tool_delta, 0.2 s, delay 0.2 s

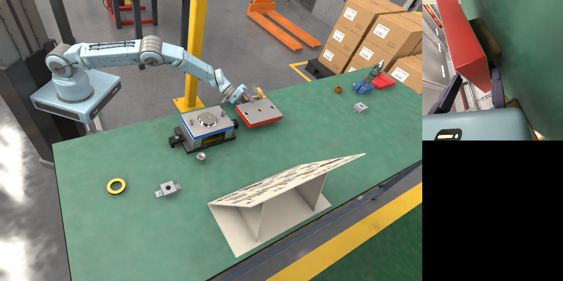R 261 738 888, 75 36 -55, -29 93 22, 58. Camera 765, 10 74 66, 99 -13 0

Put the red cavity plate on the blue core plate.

R501500510
